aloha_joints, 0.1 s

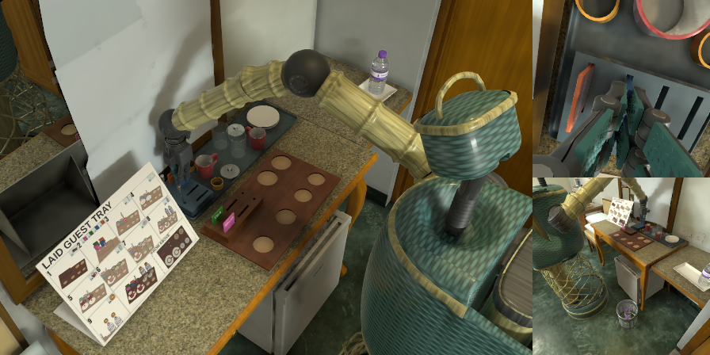R joints 120 -11 14 70 -9 -51 107, 893 30 829, -1 -1 -100, -100 -9 1, 4. Torso joints 569. Base. Camera -113 799 2178, 44 -52 -74, -76 -65 0
[2.093, -0.197, 0.242, 1.213, -0.152, -0.884, 1.865, 0.03, 0.569, 0.000, 0.000, 0.000]

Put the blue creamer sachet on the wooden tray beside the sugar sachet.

[2.093, -0.197, 0.242, 1.214, -0.152, -0.884, 1.865, 0.00, 0.569, 0.000, 0.000, 0.000]
